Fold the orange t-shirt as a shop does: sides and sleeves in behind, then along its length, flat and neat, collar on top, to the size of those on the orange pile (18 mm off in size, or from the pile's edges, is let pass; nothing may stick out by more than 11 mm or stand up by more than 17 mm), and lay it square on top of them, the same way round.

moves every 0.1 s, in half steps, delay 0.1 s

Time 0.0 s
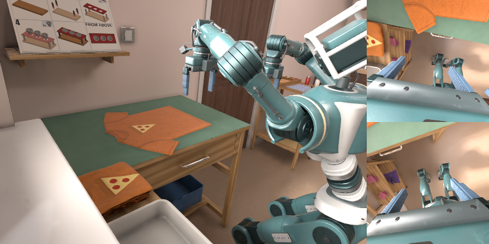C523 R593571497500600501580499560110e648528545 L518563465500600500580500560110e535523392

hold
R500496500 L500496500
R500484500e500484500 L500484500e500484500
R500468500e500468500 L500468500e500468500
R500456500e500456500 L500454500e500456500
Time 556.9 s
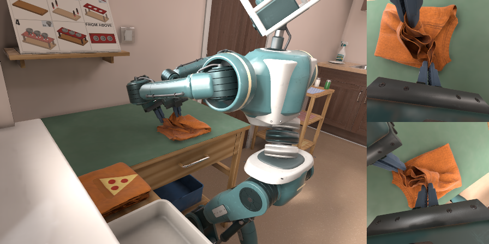C523 R501609519520591537586465538004e552542537 L483623527549586489427535441004e465564460

R497524483 L500502498503498503500
R498522481498498498500 L500502500505498503500
R500520480495496497500 L500502500509498506500
R501520478493496496500 L500502500509496506500
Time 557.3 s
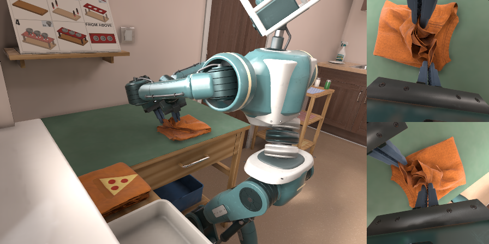C523 R500614515522590538585463538004e550546532 L483623527548588492427534441004e464564458

R503520476493496496500e499534494 L498502498509496506500
R505516477495496497500e499542494 L500500500507496506500
R506514481497496497500e503536497 L500500500507496506500
R505510485e503526497 L500500500505498505500
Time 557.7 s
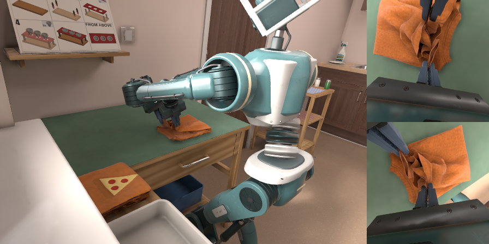C523 R501618510524591534582463543004e549552531 L483623527544590499427535441004e462564454

R503506488498498498500e505522497 L498502500
R501502494
hold
hold
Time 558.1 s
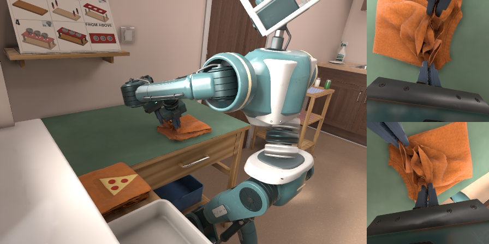C523 R502619508524591533581462545004e550556530 L483623527541591501427534441004e462564452

R500500500
R500502498 L500500500502498502500
R501504494498498502500 L500500500503498503500
R503506488493496503500 L498502500503498505500
R505510485491496504500 L500504500505498507500
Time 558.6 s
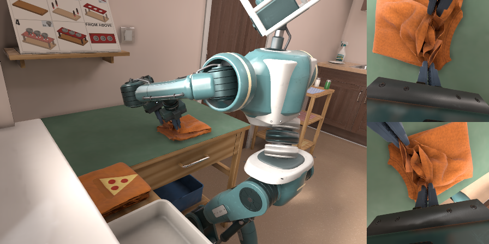C523 R502619507524591533581463545004e550557530 L483624527540591503427534441004e462564451

R506512481489494504500 L500504498506496511500
R507514477487492505500 L498504498507494514500
R508514473486490507500 L496504499507494516500
R506512473486490507500 L498506500505496513500
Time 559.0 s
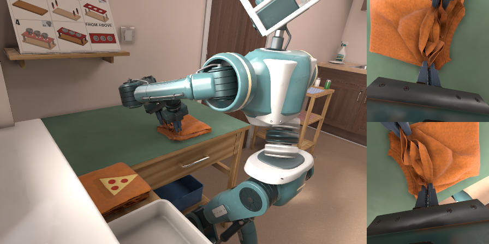C523 R503622503519594527580469551004e551559533 L483624527533594507426531440004e461563449

R505508477489490504500 L498504498504496511500
R504506480491492502500 L497504497502498509500
R503506484491494502500 L498502500502498509500
R502504490493494503500
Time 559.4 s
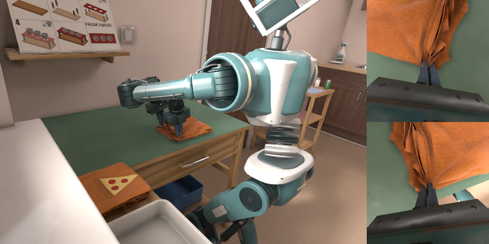C523 R504624498514597520577477559004e553561535 L482625526525596511425526439005e460563447

R503502495496496501500 L500500500501500504500
L498502500500500502500
hold
hold
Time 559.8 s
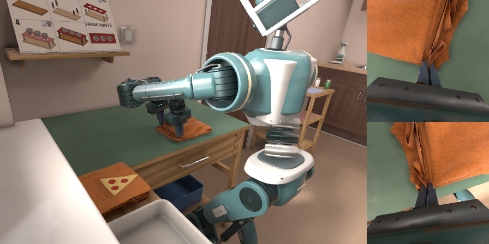C523 R505624497513598517576479562004e554562536 L482625526522597512425524439005e460562446

hold
R500500498500500500518 L500500500500500500518
hold
R500500500
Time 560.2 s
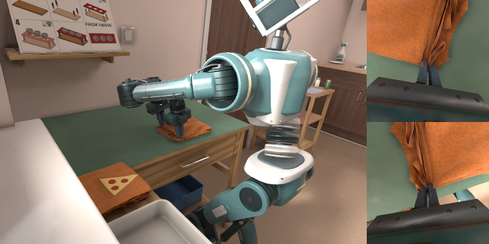C523 R505624496513598517576479562011e554562536 L482625526522597511425524439011e460562447

hold
L500500500500500500497
L500500500500500500490
hold
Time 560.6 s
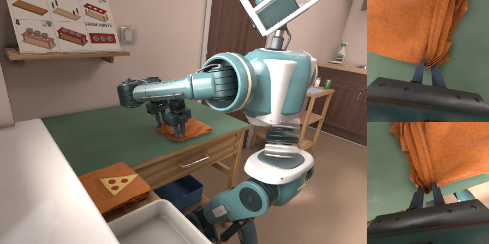C523 R505624497513598517576479562022e554562536 L482625526522597512425524439016e460562447

L500500500500500500510
hold
hold
hold
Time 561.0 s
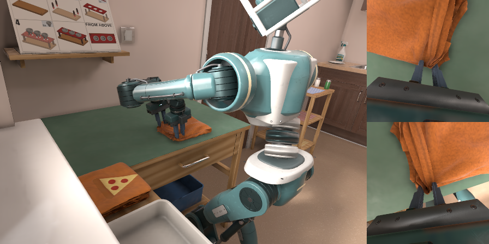C523 R505624497513598517576479562022e554562536 L482625526522597512425524439022e460562447

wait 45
R498500498500500502500 L498500500500500502500
R497500497497500503500 L497500497497500503500
R493500496495500505500 L495500495497500505500
R491500494493500505500 L493500494496500509500
R490500492492500507500 L490498492494500511500e498484508
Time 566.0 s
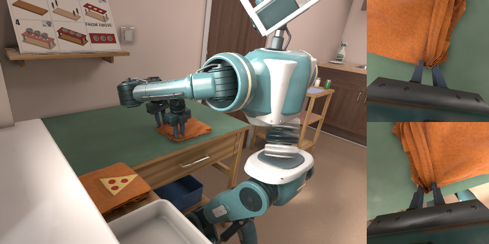C523 R504624496511598515577482562022e554562537 L481626526520598510424522438022e460562447

R488498491492500509500 L488498491491500512500
R486498489490500508500 L486498491491498512500
R484498488488500508500 L484498488493500515500
R484496488488500510500 L483496486492500517500
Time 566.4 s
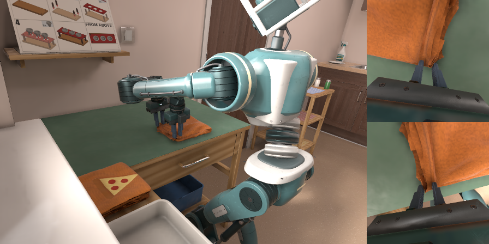C523 R501624494505599509577490563022e555563538 L479625524511599505423512437022e460559449

R486492489488500508500 L484494486495500515500
R493486494491500504500 L491484494496500511500
R500478500495500503500 L500476500
R509464506 L509462506
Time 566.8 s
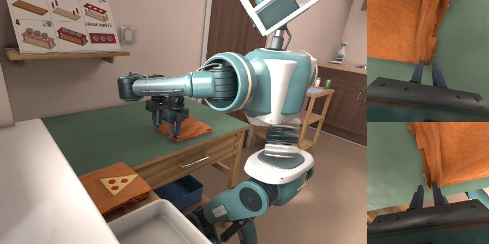C523 R499623492501600501577499563022e556564539 L476624522501600501422501437022e459557449

R512454509 L510452508
R516452510e504472519 L514450513
R520458512 L519456516
R524462520 L524462522
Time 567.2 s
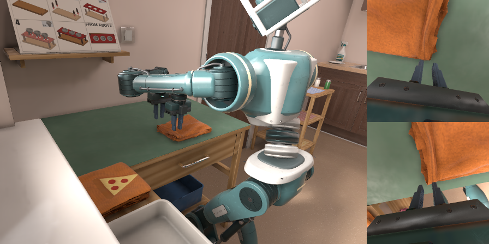C523 R501614493499600500577500563022e557560543 L478615523500600500422500437022e459554451

R531466525 L529466525
R540470531 L538470533
R546474534 L543472538
R546478534 L543478538e521484547
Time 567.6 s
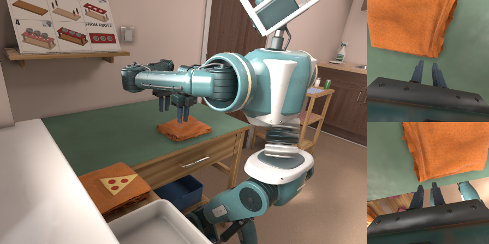C523 R508606498499600500577500563022e562556550 L484607529500600500422500437022e461551457

R543482530 L538482533
R532488523 L529488525
R523494517 L523492517
R512496509 L512496511
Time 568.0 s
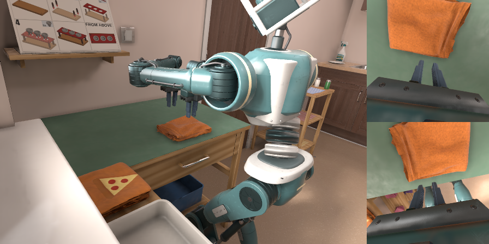C523 R516602505499600500577501563022e569555558 L492603536500600500422500437022e465548466

R505498503
hold
hold
R509508508500500500540 L509508506500500502540
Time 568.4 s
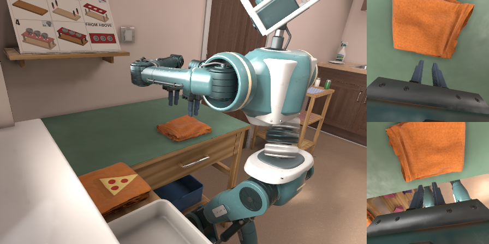C523 R518602506500600500577500563022e570555559 L494603537500600500422500437022e466548468

R517516514500500500540 L519516514500500502540
R529524525500502500540 L530524523500500500540
R536530530500502500540 L535530528500500500540
R542536534500500498537 L540538531500500500536
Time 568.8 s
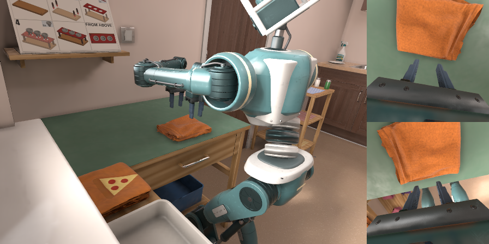C523 R523606510499600500578500563047e574557562 L498606541500600500422500437049e468550471

R544542534 L544542534
R538544531 L538544531
R529542525e539516519 L530542523
R522540519e530508515 L521540517
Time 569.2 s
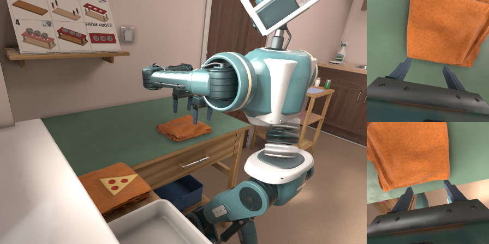C523 R531614516500600500578500563080e584561567 L507615547500600500422500437081e475554479

R517538516e525512509 L517538514
R512532511 L512532511
R507524506 L509526506
R503518503 L503518503
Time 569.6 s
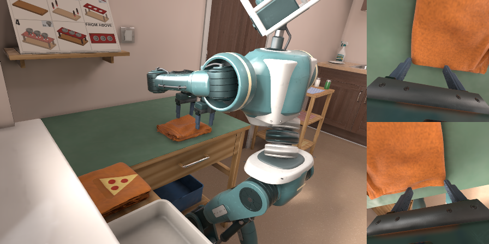C523 R535622519500600500578500563080e589564569 L510623550500600500422500437081e479559482

R502514502500502500500 L502512500
L500506500
hold
hold
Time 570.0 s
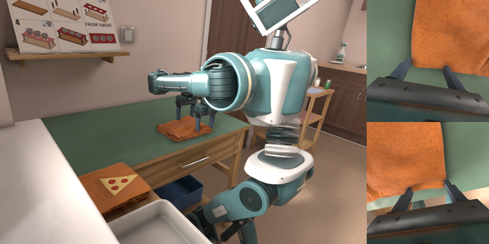C523 R535624519500600500578500562080e590566569 L510625550500600500422500437081e480560482

R500502500 L500502500
R500504500 L500506500
R500508500 L500510500
R500508500 L500510500500500502500
R500510500 L500510500
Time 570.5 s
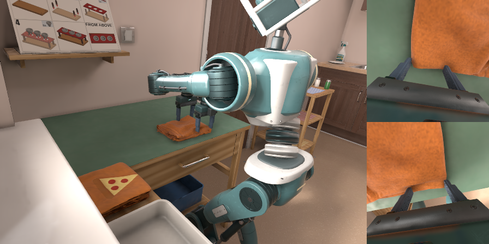C523 R535625519500600500578500562080e590566569 L510626550500600500422500437081e480561482

R500510500 L500510500
R500510500 L500510500
R500508500 L500510500
R500508500 L500510500
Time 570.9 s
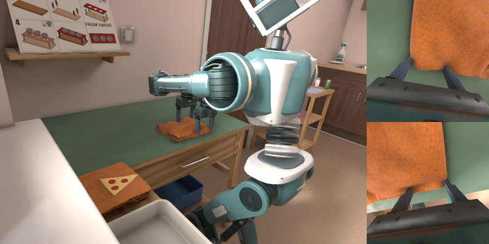C523 R535627519500600500578500562080e590567569 L510628550499600500422499437081e481562483

R500508500 L500510500
R500508500 L500510500
R500508500
L500508500500500498497
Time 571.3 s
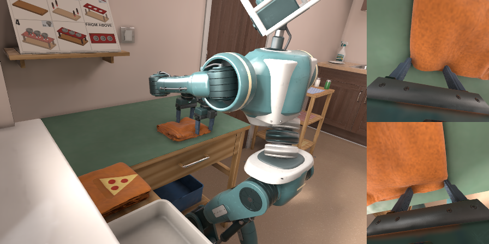C523 R535628519500600500578500562080e590568569 L510629550499600500422499437081e481562483

R500506500 L500508500500500498509
L500508500
R502506500
hold
hold
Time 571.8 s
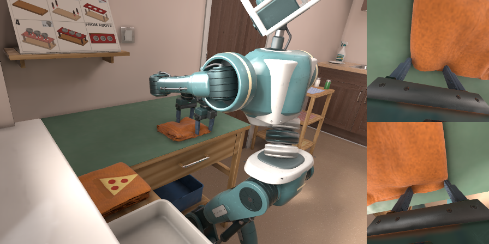C523 R535628519500600500578500562080e591568569 L510629550499600499422499437080e481562483

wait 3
R500494500 L500498500
R500482500 L500484498
R500464500500498498500 L500466498
R500452500 L500452498503498497500
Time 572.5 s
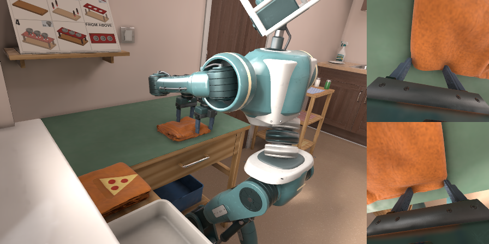C523 R535626519500600500578500562080e590567569 L510627550499600499422499437080e481562483

R500456500 L500456500
R500468500 L498468500
R500484500 L500484500
hold
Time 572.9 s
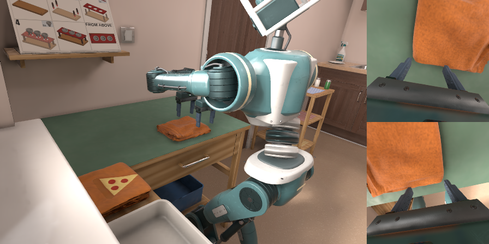C523 R535618519500600500578500563080e590563570 L510619550500600501423501437080e479558482

hold
R500500500
L500500500
R497500497 L497500497
R491502496 L493500492
R485502495 L490500490500502500500
R483504494 L488502487
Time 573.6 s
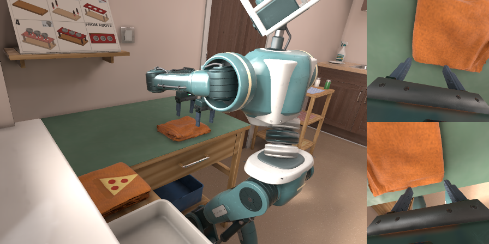C523 R534618519501600500578499563080e589563569 L510619549501600501423501437080e478558481

R487506495 L490504490
R493510496 L495508495498500502500
R497516497 L498516500
R500524500 L498522500
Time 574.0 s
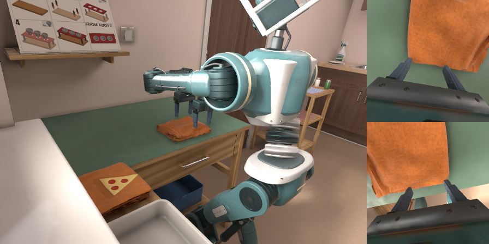C523 R531619518501600500578499563080e586564568 L508620547500600500422500437080e476558479

R500526500 L498526500
R500524500 L500526500
R500520500 L500522500
R500516500 L500516500
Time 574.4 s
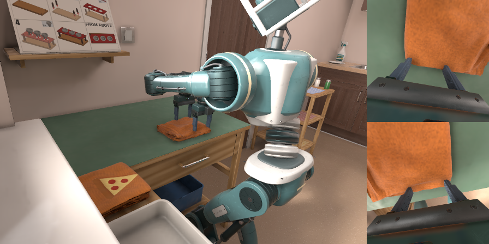C523 R531624518501600500578499563080e587566567 L508625547500600500422500437080e477561479

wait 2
R500500500
hold
R500502500 L500502500
R500504500 L500506500
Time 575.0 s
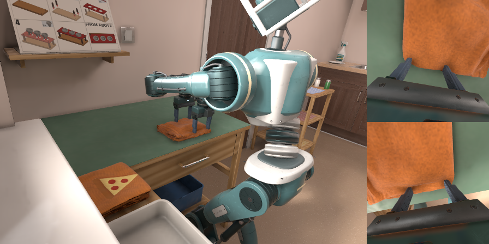C523 R531626518501600500578499563080e587567567 L508627547500600500422500437080e478562479

R500508500 L500510500
R500512500 L500512500
R500512500 L500512500
R500510500 L500512500
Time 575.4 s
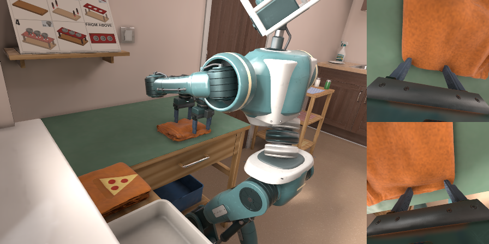C523 R531627518500600500578499563080e587568567 L508628547500600500422500437080e478562479

R500510500 L500512500
hold
R502510500498500500500
L500510500
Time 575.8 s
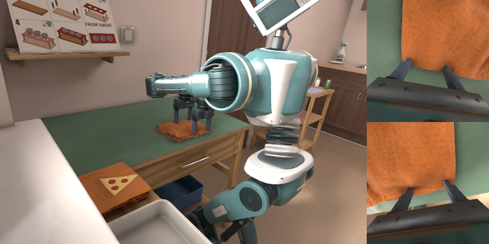C523 R531628518500600500578500563080e587568567 L508629547500600500422500437079e478563479

L500512500
hold
R500510500
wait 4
R502502502500500500500 L502502498498500498500
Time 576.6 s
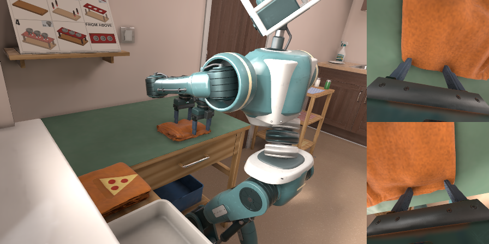C523 R531628518500600500578500563080e587569567 L508629547500600500422499437079e478563480

R501490504502500500500 L505492497
R500476508503500503500 L507478497497500495500
R500462510505500503500 L509462496495500495500
R500454510505500503500 L509454496493500494500
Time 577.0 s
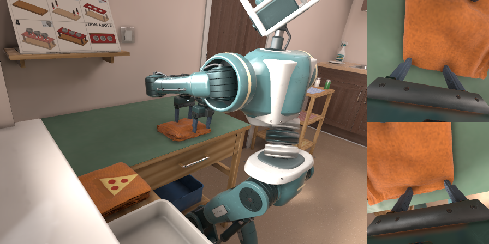C523 R531625519498600502578500563080e587567567 L509625546502600498422500437080e478562480

R502456511505500503500 L509456496495500495500
R500464510505500505500 L507464497495500495500
R501474506 L507476497
R499486504502500500500 L504486499
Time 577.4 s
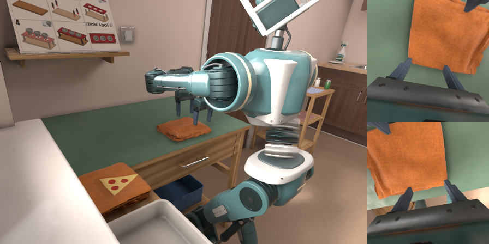C523 R531616521495600506577500563080e588563569 L510617546506600494422501437080e478559480

hold
hold
hold
R497504505503500503500 L503504497497500497500
R492506510507500506500 L508506490493500494500
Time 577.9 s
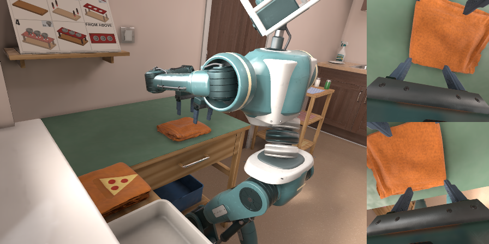C523 R531615521495600506578500563080e588562569 L511616546506600494422500437080e478558481

R486508516510500508500 L514508484490500492500
R484510519512500511500 L516510483488500489500
R486514519516500514500 L516514481482500488500
R488520518517502516500 L514518483481500486500
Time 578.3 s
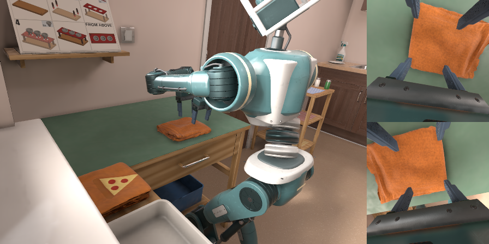C523 R529617524490599513577500563080e588562569 L513617543511599487422501437080e478560481

R492524510512500511500 L508522491
R497526503505500505500 L503526497497500497500
R498526500 L500526498
R500524500e498504498 L500524500
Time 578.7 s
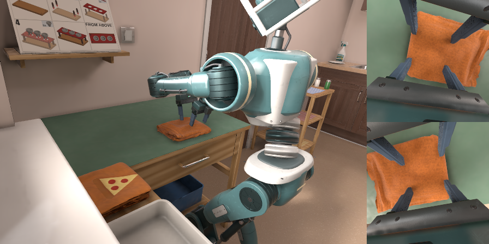C523 R527621527482596521578500563080e588564569 L515622540518596478422500437080e481563482

R500518500 L500518500
R500512502 L500514500
R500508500 L500508500
hold
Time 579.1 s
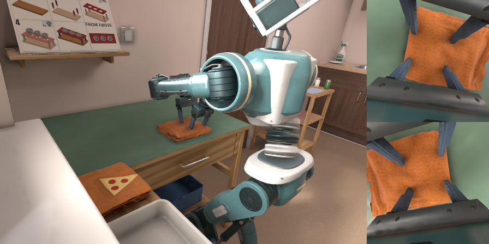C523 R527625527482596521578501563080e588565569 L515626540517596478422500437080e481565482

hold
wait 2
R500502500 L500502500
R500506502 L500506498
R500508502 L502510498
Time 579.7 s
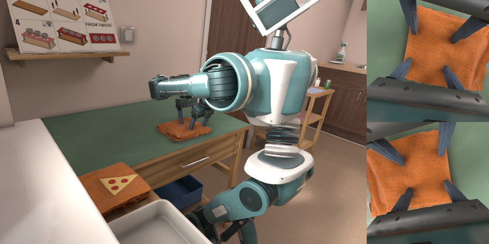C523 R527626527482596521578501563080e588565568 L515627540517596478422500437080e481565482

R500506502 L502512498
R500506502 L502510498
L503510497
R500506502 L503510497
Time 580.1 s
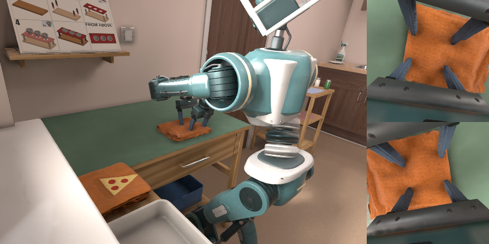C523 R526627527482596521578501563080e588565568 L515628540517596479422500437079e482566482

hold
R500506502 L500510498
R500506502
hold
R500506502
R500508502
L503510497
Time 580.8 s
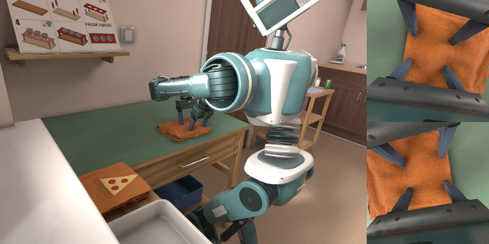C523 R526627527482596521578501563080e588566568 L515628540517596479422500437079e482566482

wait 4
R500500502500502498490 L500502498498500498490
R500492502501502496490 L500494498498500498490
R500482500499500496490 L498484500500500500490
R498474498 L495474503502500502490
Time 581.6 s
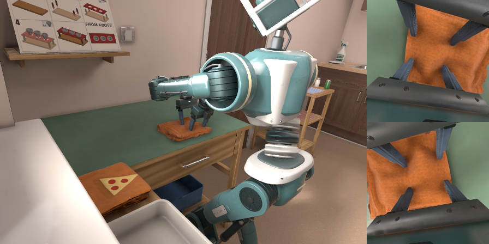C523 R526627527483596521578500563080e588565568 L515628540517596478422500437070e481566481

R500468492498500498500 L493466505502500502490
R498464489497500497490 L489464502504500501490
R497470485495500495475 L484470499505500503488
R492478478493500494500 L478478497507500506500
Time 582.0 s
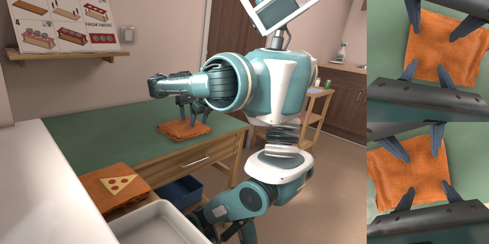C523 R526620526485597520578499563068e587563568 L514621540516597480422500437050e480563481

R481484463491500492500 L463484490509500506500
R468486448490500492500 L447488480509500508500
R458490438488500489500 L436490472510500508500
R455492435488500489500e436498454 L433492467510500508500
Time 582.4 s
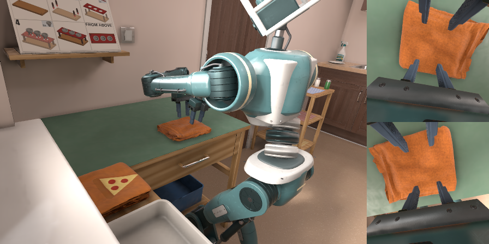C523 R522616519490599514578499563045e580562565 L506617538512598486422500437044e474561476

R456496439492500490500 L435494468511500506500
R458498446494500490500 L443498471514500503500e464492441
R461502453499500485500 L450502475515500497500e466494438
R466504460506502483500 L454506476516498491500
